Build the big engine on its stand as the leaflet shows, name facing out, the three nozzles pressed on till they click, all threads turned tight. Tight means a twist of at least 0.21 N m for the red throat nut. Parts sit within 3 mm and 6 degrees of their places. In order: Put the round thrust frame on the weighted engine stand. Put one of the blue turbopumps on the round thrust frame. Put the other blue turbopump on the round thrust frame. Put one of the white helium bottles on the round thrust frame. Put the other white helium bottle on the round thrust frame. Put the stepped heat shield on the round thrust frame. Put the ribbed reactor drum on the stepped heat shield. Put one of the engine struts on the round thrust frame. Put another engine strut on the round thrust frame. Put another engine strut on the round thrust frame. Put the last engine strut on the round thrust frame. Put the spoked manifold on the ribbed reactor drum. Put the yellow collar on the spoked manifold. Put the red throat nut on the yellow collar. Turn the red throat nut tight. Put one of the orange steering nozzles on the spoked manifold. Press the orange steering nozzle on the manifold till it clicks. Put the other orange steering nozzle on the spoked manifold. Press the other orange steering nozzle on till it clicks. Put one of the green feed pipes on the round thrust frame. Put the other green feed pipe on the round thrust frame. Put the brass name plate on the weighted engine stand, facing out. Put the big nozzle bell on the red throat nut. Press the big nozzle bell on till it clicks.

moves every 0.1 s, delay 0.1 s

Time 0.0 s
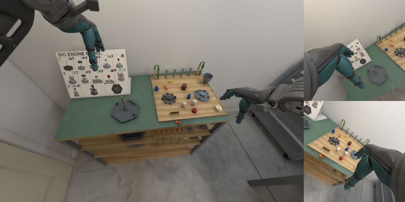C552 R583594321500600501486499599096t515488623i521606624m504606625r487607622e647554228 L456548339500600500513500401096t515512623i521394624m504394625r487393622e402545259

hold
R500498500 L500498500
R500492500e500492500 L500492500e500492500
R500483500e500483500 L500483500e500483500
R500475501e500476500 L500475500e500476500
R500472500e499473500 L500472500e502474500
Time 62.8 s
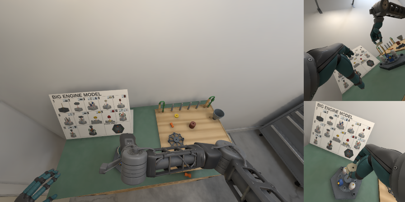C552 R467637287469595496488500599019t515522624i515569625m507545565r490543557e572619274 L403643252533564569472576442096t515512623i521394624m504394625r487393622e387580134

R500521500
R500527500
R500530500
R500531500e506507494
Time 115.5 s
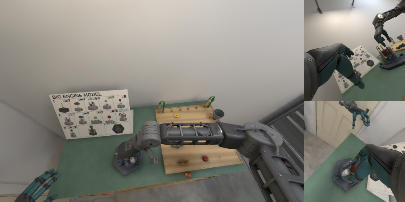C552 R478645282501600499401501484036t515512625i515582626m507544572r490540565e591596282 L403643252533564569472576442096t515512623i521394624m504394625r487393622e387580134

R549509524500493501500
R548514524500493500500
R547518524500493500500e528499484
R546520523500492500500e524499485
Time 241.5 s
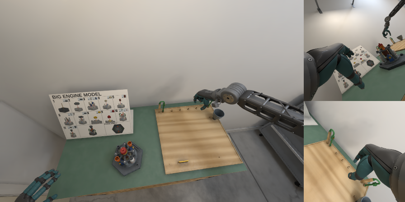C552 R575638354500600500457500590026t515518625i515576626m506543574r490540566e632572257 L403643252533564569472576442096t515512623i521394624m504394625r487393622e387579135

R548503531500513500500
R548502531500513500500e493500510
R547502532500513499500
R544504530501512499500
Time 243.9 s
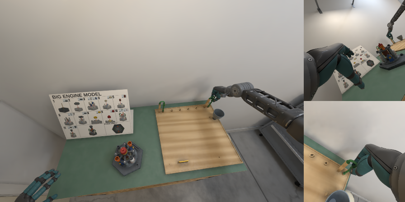C552 R609653377500600501487499599003t515532625i516557627m506543574r490540566e623579267 L403643252533564569472576442096t515512623i521394624m504394625r487393622e387579135

R500488500t501513496i502488495m501500497r500500497
R500475500t501513496m501500497r500500497
R500461500t501512496m500500497r500500497
R501451500m500500497r500500497
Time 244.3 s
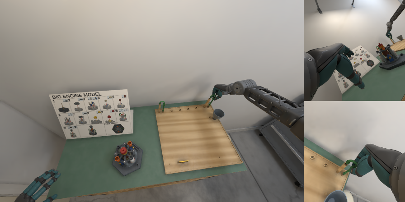C552 R609647377500600501487499599001t515533624i516557626m507543571r490540563e624577266 L403643252533564569472576442096t515512623i521394624m504394625r487393622e387579135

R498447499m500500497r500500497
R495449496500501500500e507480492
R486459489500503500500m500500497r500501497e509482489
R474474480500504500500e511486487
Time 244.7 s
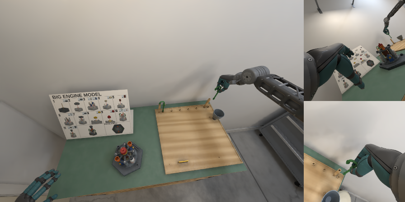C552 R607627376500600501488499599001t515534624i516557626m507543568r490540560e627571263 L403644252533564569472576442096t515512623i521394624m504394625r487393622e387579135

R464489471500506500500m500500497r500501498e513493484
R457496466500507500500e512495484
R455499464500508500500m500501498r500501498e509497488
R454501464499508500500e505498493
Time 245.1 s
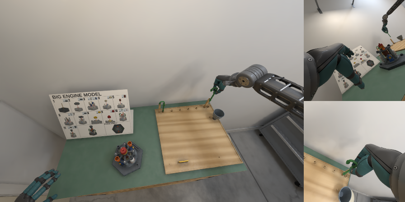C552 R593622364500600502496498600001t515534624i516557626m507544564r490542557e632567257 L403643252533564569472576442096t515512623i521394624m504394625r487393622e387579135

R454500464499508501500e502498497
R453500465499508501500e499497501
R454500464500508500500e496497505
R454500464500507500500e494496508
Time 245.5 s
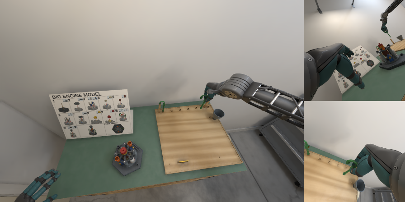C552 R577622351500600501506499600002t515534624i516557626m507545563r490542556e633566255 L403643252533564569472576442096t515512623i521394624m504394625r487393622e387579135

R453500464499507500500e491496512
R454500465499508500500e486495517
R453500465499508500500e483494520
R454500465500508501500e479494522
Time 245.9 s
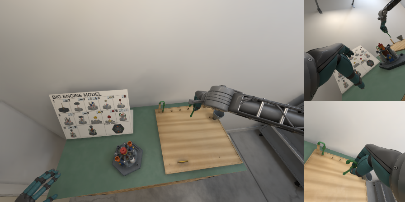C552 R556622335500600501518499598002t515534624i516557626m507545563r490542556e630564260 L403643252533564569472576442096t515512623i521394624m504394625r487393622e387579135

R454500464500508501500e476494524
R454500464499508500500e470493527
R454501464499508500500
R454501464499508500500
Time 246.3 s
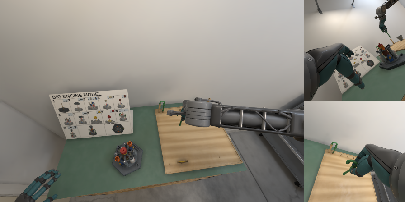C552 R540622322499600501527499596002t515534624i516557626m507545563r490542556e620562269 L403643252533564569472576442096t515512623i521394624m504394625r487393622e387579135

R454500464500507500500
R453500464500507500500e450496527
R453500464500508500500e446495525
R453500465499508500500e439482519
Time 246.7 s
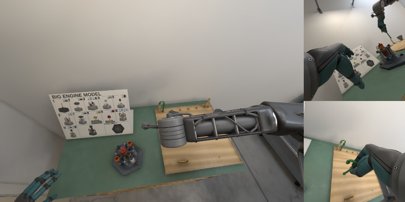C552 R519622306499600501539499592002t515534624i516557626m507545563r490542556e602560281 L403643252533565569472576442096t515512623i521394624m504394625r487393622e387579135

R454500465499508500500e435470512
R455499465500508500500e432462504
R455499464500508500500e432465498
R454500464499508500500e434479495
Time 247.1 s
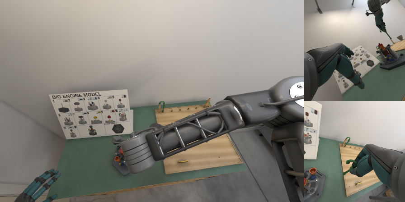C552 R502622293500600501548500588002t515534624i516557626m507545563r490542556e577550286 L403643252533564569472576442096t515512623i521394624m504394625r487393622e387579135

R457504467499507501500
R463510471500506501500
R474521479500504500500
R485532489e477529503
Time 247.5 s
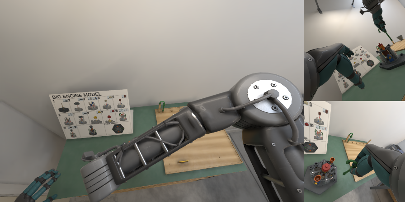C552 R484624278499600500557500582002t515534624i516557626m507545563r490542556e553547284 L403643252533564569472576442096t515512623i521394624m504394625r487393622e387579135

R494541496e489543507
R499544499e497552508
R500539499500500501500e502549506
R500528500e504540504
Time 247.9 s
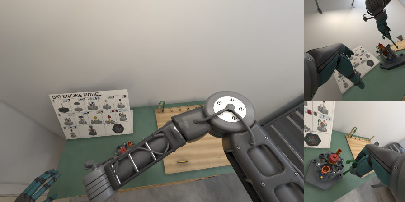C552 R481640276500600500558500582002t515534624i516557626m507545563r490542556e546562286 L403643252533565569472576442096t515512623i521394624m504394625r487393622e387579135

R500516501e503527501
Rt503511497m500501499r500501500
hold
hold
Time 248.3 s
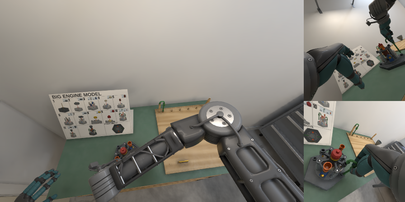C552 R481646276499600500558501582002t515533624i516556626m507545563r490543556e547573287 L403643252533565569472576442096t515512623i521394624m504394625r487393622e387579135

R501501500
R501502501
R501505502
R500508502501500500500
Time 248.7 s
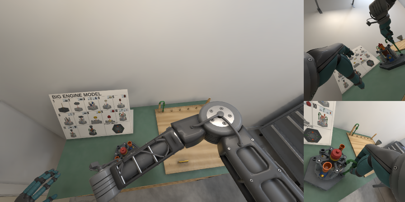C552 R481647277499600500558501582002t516533624i516556626m507546563r490543556e548573287 L403643252533564569472576442096t515512623i521394624m504394625r487393622e387579135

R500510501
R500509500
R500506500
R500504500
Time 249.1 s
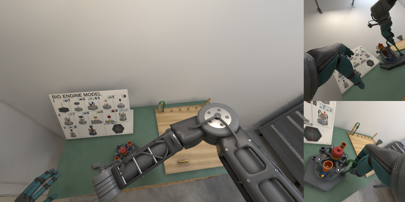C552 R482650277499600501558500582002t516533624i516556626m507546563r490543556e547575287 L403643252533564569472576442096t515512623i521394624m504394625r487393622e387579135

hold
R500501500
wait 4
R500501500
hold
hold
Rt501506499i501494498
R500500500t500501500i500500501
R500499500t500498500i500502500
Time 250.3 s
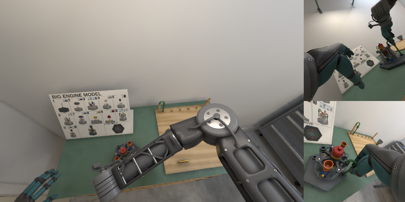C552 R481651277499600501558500582003t516533624i516556626m507546563r490543556e547576287 L403643252533564569472576442096t515512623i521394624m504394625r487393622e387579135

Rt500496499i499504499
R501496500t500490499i499512498m500500502r500499502
R501490500t500484500i499518499m500497504r500498506
R501477501t500490500i500514500m500497506r500497507
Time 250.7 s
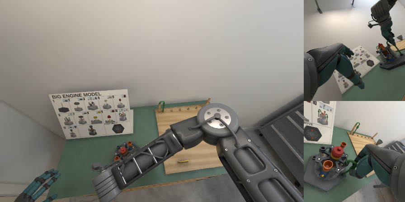C552 R482650277499600501558500582014t516526624i515565625m507545564r490542557e547576287 L403643252533564569472576442096t515512623i521394624m504394625r487393622e387579135

R502468504500499500500i500506500m500499508r500498506e505473501
R506467515500497500500r500499504e513463502
R511474526500494500500m500501505r500500503e521467502
R517486538500491500500e533477503
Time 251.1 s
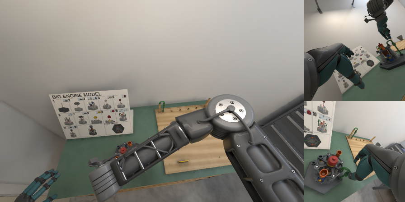C552 R483638281499600501556500583026t515518624i515575625m507543572r490540565e550567287 L403643252533564569472576442096t515512623i521394624m504394625r487393622e387579135

R521495546500489500500
R524500551500488500500
R524501552500487500500
R524502552500487500500
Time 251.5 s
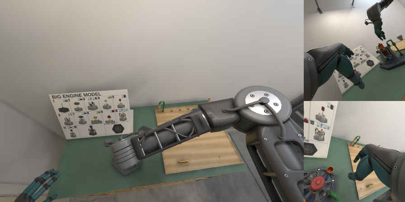C552 R491636299499600501542500591026t515518624i515575625m507544574r490540566e565560289 L403643252533564569472576442096t515512623i521394624m504394625r487393622e387579135

R523501552500488500500
R523502551500488500500
R523502551500487500500
R524502551500487500500
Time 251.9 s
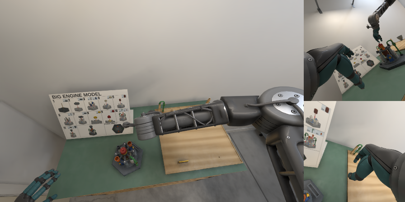C552 R501637320499600500525500597026t515518624i515575625m507544574r490540566e580560288 L403643252533564569472576442096t515512623i521394624m504394625r487393622e387579135

R524501551500488500500
R524502551501488500500e519502495
R523502551501487500500e514501496
R523501552501487500500
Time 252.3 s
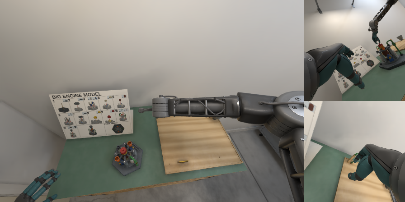C552 R509637338499600500510500599026t515518624i515575625m507544574r490540566e590561286 L403643252533564569472576442096t515512623i521394624m504394625r487393622e387579135

R523501551500488500500
R521505546500489500500
R517507538500490500500
R511509525
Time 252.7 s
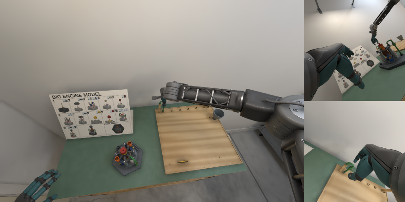C552 R519639360500600500492500600026t515518624i515575625m507544574r490540566e593564285 L403643252533564569472576442096t515512623i521394624m504394625r487393622e387579135

R506508513501497500500
R502506504
hold
hold
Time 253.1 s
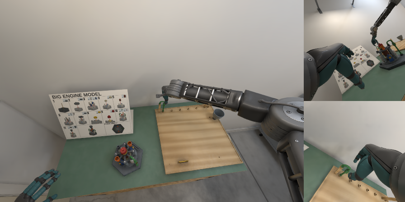C552 R521642366500600501487499599026t515518624i515575625m507544574r490540566e593567285 L403643252533564569472576442096t515512623i521394624m504394625r487393622e387579135

hold
R499511500500499500500t500504500i500496500e497502501
R499521500e494508503
R499527500t500504500i500496500e493511503
R499524500t500503500i500496500
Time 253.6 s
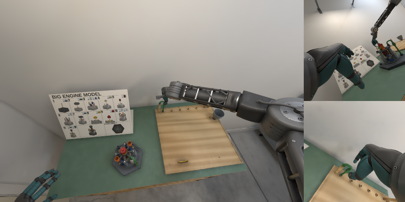C552 R521645366500600501487499599022t516521624i515572625m507544574r490540566e592568286 L403643252533564569472576442096t515512623i521394624m504394625r487393622e387579135

R500519500i500496500
R500511500t499503500i499496500
R500505500t499503500i499496500
Rt500503500i500496500
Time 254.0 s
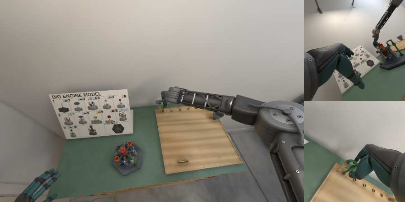C552 R521653366500600501487499599017t516523624i515568625m507544574r490540566e590572286 L403643252533564569472576442096t515512623i521394624m504394625r487393622e387579135

R500500500499500500500t500503500i501496500
Rt500503500i501496500
Rt500503500i500496500
Rt500503500i500496500
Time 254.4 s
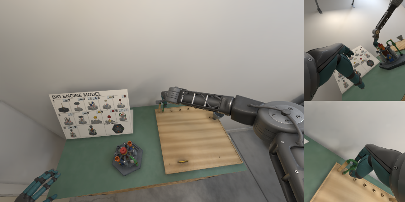C552 R521654366500600500487500599010t515527624i516563625m507544574r490540566e590572286 L403643252533564569472576442096t515512623i521394624m504394625r487393622e387579135

Rt500504500i500496500
Ri501496500
Rt500498500i501495500
Rt500499500i500498500
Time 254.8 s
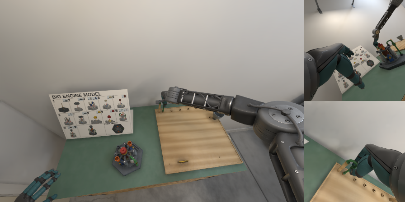C552 R521653366500600500487500599004t515531624i516558625m507544574r490540566e590572286 L403643252533564569472576442096t515512623i521394624m504394625r487393622e387579135

Rt500504499i500496498m500500499
Rt500510498i501493497m500500497r500500497
Rt501512497i502490496
Rm500500497r500500497
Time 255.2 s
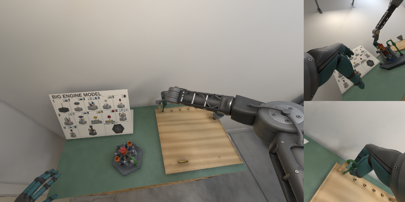C552 R521653366500600500487500599003t515532624i516556625m507544573r490540565e590572286 L403643252533564569472576442096t515512623i521394624m504394625r487393622e387579135

Rm500500497r500500497
Rm500500497
Rm500500497r500500497
Rm500500497r500501497
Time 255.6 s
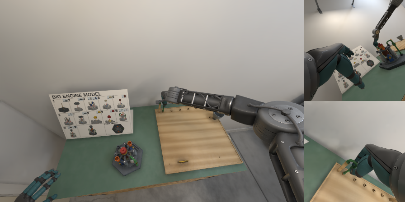C552 R521653366500600500487500599002t515533624i516556625m507544569r490540561e590572286 L403643252533564569472576442096t515512623i521394624m504394625r487393622e387579135

R500499500
R500497500m500500497r500501498
R500491500
R500480500
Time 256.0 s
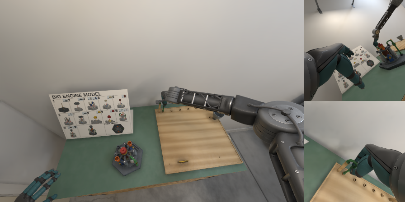C552 R521653366500600500487500599002t515533624i516556625m507544566r490541558e590572286 L403643252533564569472576442096t515512623i521394624m504394625r487393622e387579135

R500467500m500501498r500501499
R500454500e508477496
R500448500500499500500e507475496
R497449498500497500500e505475496
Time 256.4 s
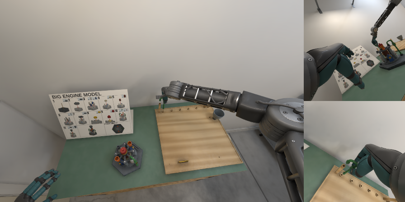C552 R521644366500600500487500599003t515533624i517556625m507545564r490542557e592567285 L403643252533564569472576442096t515512623i521394624m504394625r487393622e387579135

R494460494500494500500
R489474489500489500500
R485488484500485500500
R481498482500482500500
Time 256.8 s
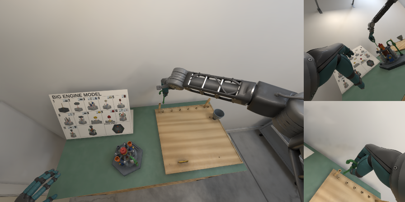C552 R519625364500600500478499598003t515533624i517556625m507545563r490542556e595559283 L403643252533564569472576442096t515512623i521394624m504394625r487393622e387579135

R480503481500481500500
R480506481499480500500
R480506480500480500500e501503500
R480507480500480500500e499503501
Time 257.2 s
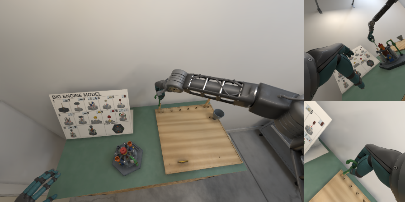C552 R511625356500600500454500589003t515533624i517556625m507545563r490542556e597560283 L403643252533564569472576442096t515512623i521394624m504394625r487393622e387579135

R480506480500480501500e499504501
R480507480499480501500
R481506481500480500500
R480506481500480500500
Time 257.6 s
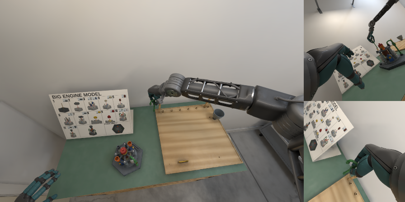C552 R503627348499600500431499573003t515533624i517556625m507545563r490542556e596562283 L403643252533564569472576442096t515512623i521394624m504394625r487393622e387579135

R480507480500480500500
R480507480499480500500
R480506480500480500500
R480506481500480500500
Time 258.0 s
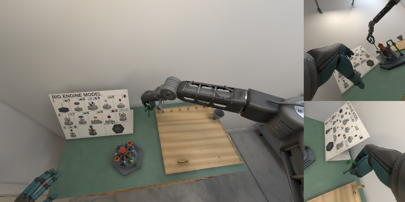C552 R495630340500600500414500551003t515533624i517556625m507545563r490542556e594566285 L403643252533565569472576442096t515512623i521394624m504394625r487393622e387579135

R480507481500480500500e488508504
R479506481499480501500
R480506480500481501500
R480506480500481500500
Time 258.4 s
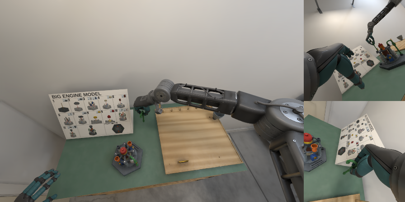C552 R487632332499600500403499525003t515533624i517556625m507545563r490542556e589570286 L403643252533565569472576442096t515512623i521394624m504394625r487393622e387579134

R480507480500480500500
R479507481500480500500t502510497r500501499
R480507481500480500500
R480506480500480500500
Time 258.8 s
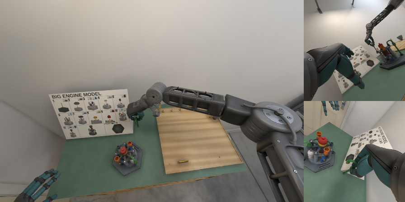C552 R479635324499600500400499498003t515533624i517556625m507545563r490543556e583575288 L403643252533565569472576442096t515512623i521394624m504394625r487393622e387579134

R480506480500480500500e476508503
R480506481500480500500e475507502
R480506481500480500500e474508501
R480507480500481500500e475508500
